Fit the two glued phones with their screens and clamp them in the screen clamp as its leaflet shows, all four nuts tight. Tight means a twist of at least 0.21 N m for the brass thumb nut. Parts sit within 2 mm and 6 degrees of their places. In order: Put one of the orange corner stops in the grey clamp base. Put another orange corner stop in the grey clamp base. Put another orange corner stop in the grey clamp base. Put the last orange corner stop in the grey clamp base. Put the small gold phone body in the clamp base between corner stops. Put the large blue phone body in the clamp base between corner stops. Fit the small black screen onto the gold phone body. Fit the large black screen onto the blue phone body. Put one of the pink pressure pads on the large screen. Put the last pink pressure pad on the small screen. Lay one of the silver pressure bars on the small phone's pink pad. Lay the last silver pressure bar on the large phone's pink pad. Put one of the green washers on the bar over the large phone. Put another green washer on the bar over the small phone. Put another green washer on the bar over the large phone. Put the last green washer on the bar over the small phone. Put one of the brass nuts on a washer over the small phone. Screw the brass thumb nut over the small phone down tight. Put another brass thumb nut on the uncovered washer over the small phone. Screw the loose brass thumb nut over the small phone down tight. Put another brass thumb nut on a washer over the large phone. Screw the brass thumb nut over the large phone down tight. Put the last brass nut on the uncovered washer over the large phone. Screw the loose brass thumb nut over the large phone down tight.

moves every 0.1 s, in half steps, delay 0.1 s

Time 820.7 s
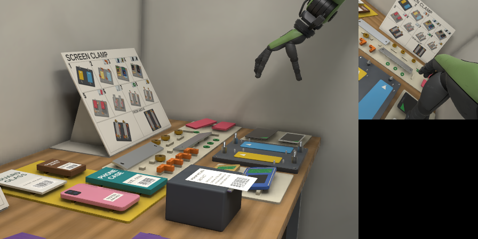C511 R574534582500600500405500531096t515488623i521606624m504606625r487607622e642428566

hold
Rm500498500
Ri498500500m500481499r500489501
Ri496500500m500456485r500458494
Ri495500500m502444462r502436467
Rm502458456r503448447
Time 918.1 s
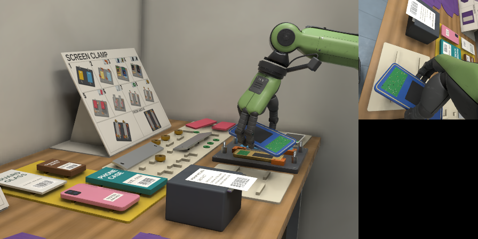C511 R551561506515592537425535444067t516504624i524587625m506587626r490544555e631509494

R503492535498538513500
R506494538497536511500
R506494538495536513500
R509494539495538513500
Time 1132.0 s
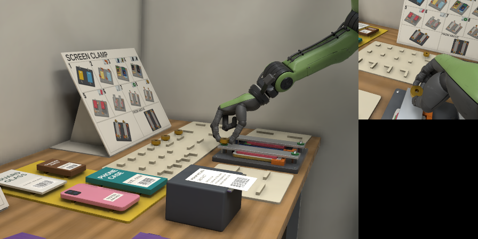C511 R535575549481591464410498543018t512531623i522564625m505564624r490543556e629496572

hold
R493500498t510518494i499490497m500492497
Rt499500500i501500500m500500501
Rt500499500i500502500m500502500
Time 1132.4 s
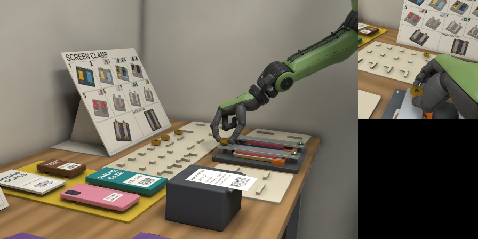C511 R535575549480591464410498543018t512530623i523564625m505564624r490543556e629496572

Rt501498500i499503500m500503500
Rt502498500i499504500m500504500
Rt503492500i500507500m500507500r500499502
Rt504492500r500499505
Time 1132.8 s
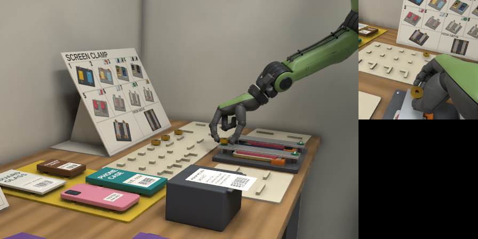C511 R535575549480591464410498544026t511526623i522568625m505568624r490543556e629497572

Rt504493501i501504500m501504501r500499505
Rt502498501r500499506
Rt501501501r500499505
Rr500499504
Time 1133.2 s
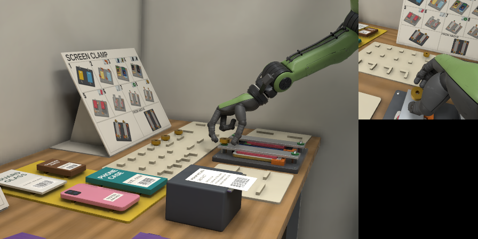C511 R534575549480591464410498544039t515519624i523573625m506573625r490541563e629497572

hold
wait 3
R503500501
R504500500
hold
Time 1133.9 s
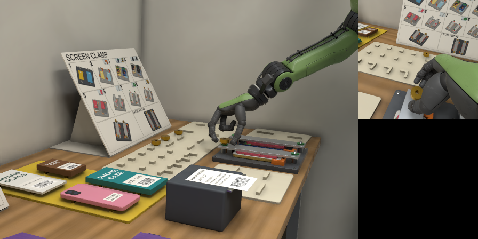C511 R535575549480591464410498544037t515520625i523573625m506573625r490541566e629497572

hold
hold
R499498498513492495500
R499498496526486490500
R497496493532480488500
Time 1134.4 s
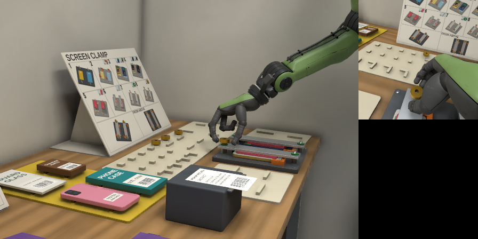C511 R535575549482592466409498542037t515520625i523573625m506573625r490541566e629497572

R499498492530478488500
R500498494529474491500
R499500496527472492500
R498500494526472494500
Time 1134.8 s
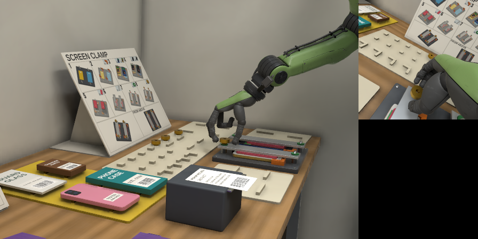C511 R535575549493599484404498527037t515520625i523573625m506573625r490541566e627499569

R500500494524470495500
R500500494525468497500
R500500496523468499500
R500500496522468500500
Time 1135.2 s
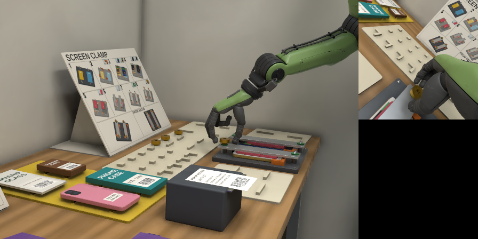C511 R535575548498600502400498506037t515520625i523573625m506573625r490541566e626500567

R500500496522468502500
R500500496520468503500
R502500495521468505500
R505502496521468505500
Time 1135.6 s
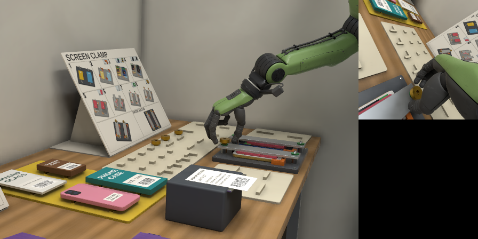C511 R535575548495599516402498483037t515520625i523573625m506573625r490541566e626501566

R505502496519468505500
R503500497512480504500
hold
R500500500
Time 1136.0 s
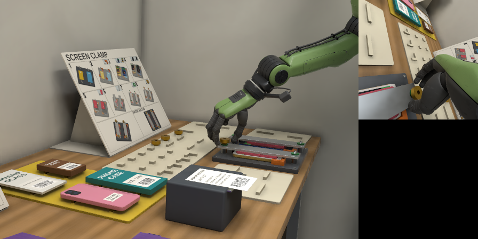C511 R535575548487595527407498463037t515520625i523573625m506573625r490541566e628501565

Rt500505500i500497500m500496500
Ri500496500m500495500
Rt500505500i500496500m500495500
Rt500505500i500496500m500495500
